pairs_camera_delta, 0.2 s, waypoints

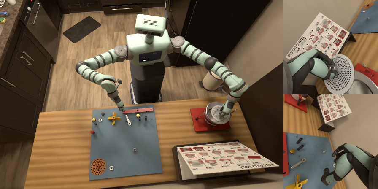R -143 83 978, -12 47 87, 59 74 -32, 28, tips 13 12 90, 13 67 92, 5 36 62. L 500 115 949, 1 43 90, 25 -88 41, 12, tips 12 -25 105, 18 -49 105, 3 -50 105. Base. Camera 1207, -1 -43 -90

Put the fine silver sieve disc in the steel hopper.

R: position x=-2 y=+2 z=+0 rotation rx=+0.1 ry=+0.2 rz=-0.1 grip=+1 thumb thumb_x=+0 thumb_y=+0 thumb_z=+0 index index_x=+0 index_y=+0 index_z=+0 middle middle_x=+0 middle_y=+0 middle_z=+0 | L: position x=-2 y=+1 z=-1 rotation rx=+0.2 ry=+0.2 rz=-0.1 grip=-12 thumb thumb_x=+1 thumb_y=-12 thumb_z=-3 index index_x=-1 index_y=+8 index_z=-3 middle middle_x=+0 middle_y=+4 middle_z=-2 | base forward=-10 left=+16 turn_left=+2.7
